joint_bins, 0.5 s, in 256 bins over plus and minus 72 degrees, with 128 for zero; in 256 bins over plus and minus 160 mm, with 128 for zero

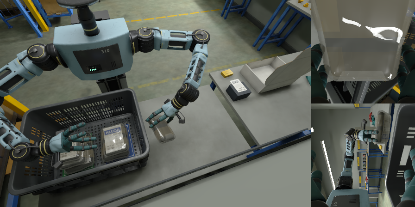R joints 70 67 -83 103 -7 53 -100, 455 -101 399, 0 100 -6, 0 -6 -100, 112, tips 19 -76 125, 19 75 126, -19 76 125, -19 -76 125. L joints 84 80 -94 117 -61 55 -52, 421 199 287, 8 -65 -76, 22 -73 65, 111, tips 18 62 131, 19 -65 131, -19 -64 130, -19 63 131. Torso joints 775. Base. Camera 722 80 966, -51 17 -84, 30 95 2

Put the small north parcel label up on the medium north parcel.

128 127 128 128 129 127 127 255 128 128 128 128 128 128 128 128 128 128 128 128 119 116 133 134 183 103 83 219 128 128 128 128 128 128 128 128 128 128 128 128 128 128 128 128
